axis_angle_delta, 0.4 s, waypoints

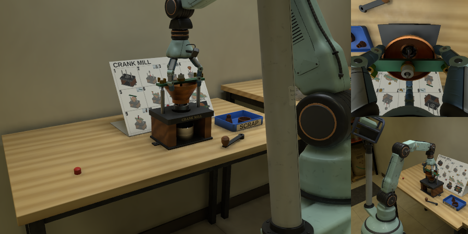R 482 72 209, 1 -1 -100, 48 88 -1, 109, tips 0 -63 147, 54 31 147, -55 31 147. Base. Camera -423 622 431, 82 -48 -31, -51 -86 -1

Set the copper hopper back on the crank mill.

position: 0.0 -0.2 -0.8; rotation: 0.99 0.00 -0.11 0.8; gripper: 9.4; thumb: 0.0 1.7 0.0; index: -2.3 -1.4 -0.1; middle: 2.4 -1.3 -0.1
base: 0.0 0.0 0.0
